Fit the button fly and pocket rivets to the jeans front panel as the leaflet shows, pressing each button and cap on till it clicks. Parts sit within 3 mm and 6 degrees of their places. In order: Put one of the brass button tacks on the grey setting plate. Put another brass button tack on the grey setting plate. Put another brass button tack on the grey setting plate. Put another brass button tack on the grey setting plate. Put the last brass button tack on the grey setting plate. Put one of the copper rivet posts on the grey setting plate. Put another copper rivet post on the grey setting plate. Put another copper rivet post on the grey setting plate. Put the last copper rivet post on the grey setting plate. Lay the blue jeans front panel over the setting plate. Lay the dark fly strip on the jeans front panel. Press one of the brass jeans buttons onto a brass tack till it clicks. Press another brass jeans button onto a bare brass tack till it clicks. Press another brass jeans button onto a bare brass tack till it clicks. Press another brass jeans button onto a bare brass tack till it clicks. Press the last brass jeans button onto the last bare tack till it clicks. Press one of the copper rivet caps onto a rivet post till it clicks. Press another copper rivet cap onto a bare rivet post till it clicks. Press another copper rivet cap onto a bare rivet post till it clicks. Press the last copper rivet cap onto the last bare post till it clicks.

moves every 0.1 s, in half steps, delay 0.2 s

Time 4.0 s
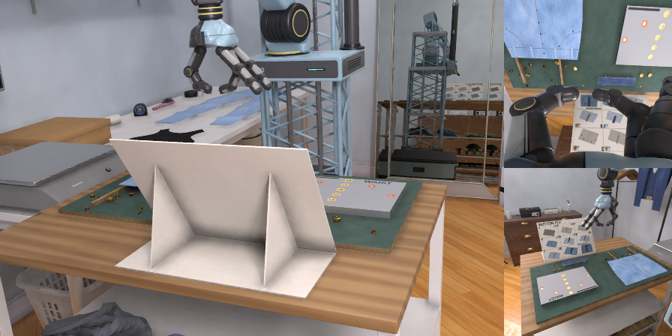C517 R475556600500600500590500456018t500475658i530625657m500517660r470625657e481426699

R496504500500504500500t500501499i500499501m500497499r500499501 B500500500
R486516498500512500500i500500501m500500501r500500501
R471532497500526500500t500500499m500499500
R456548494500542500500t500504499i500497502m500495498r500497502
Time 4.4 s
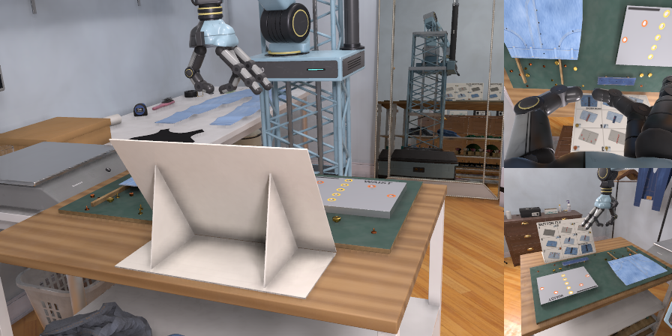C517 R474556600500600500589500455013t500479658i530625657m500516660r470625657e481427698

R447560494500556500500t500502501i500499500m500501500r500499500
R440568493500564500500t500502501i500503497r500503497
R435572491498568501500i500503497m500503501r500503497
R432576491498570501500
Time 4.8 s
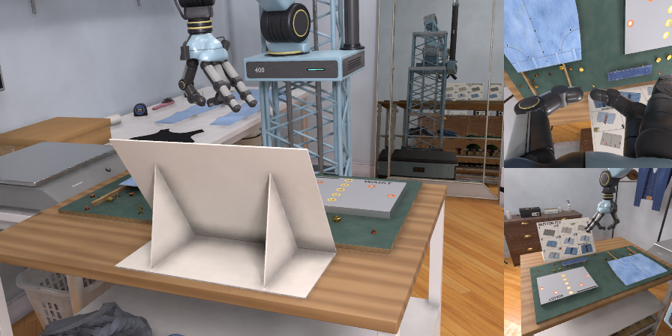C517 R465567599500600501570500428010t500481658i530619662m500515659r470620662e478433692

R433578492498570501500i500503497r500503497
R433578492498570501500i500503497r500503497
R430576492498570501500i500503497r500503497
R430576492498570501500
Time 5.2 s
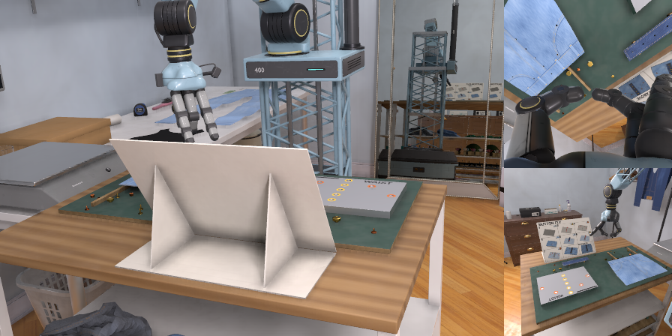C517 R451583597501600501526501403012t500481658i530619662m500516660r470619662e475442683

R430576492498570501500i500503497r500503497
R433576492498570501500
R433572492498570501500i500505496r500505496
R435562491499570503500
